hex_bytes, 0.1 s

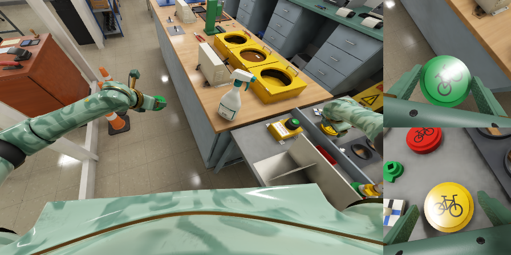R 731 560 357, 63 77 8, 13 0 -99, 98. L -162 422 403, 29 73 62, 91 0 -42, 81. Base. Camera 588, 0 85 53, 100 0 0

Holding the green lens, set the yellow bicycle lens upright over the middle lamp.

7FC7FF80A8008008001BB800800800800800800594800800800
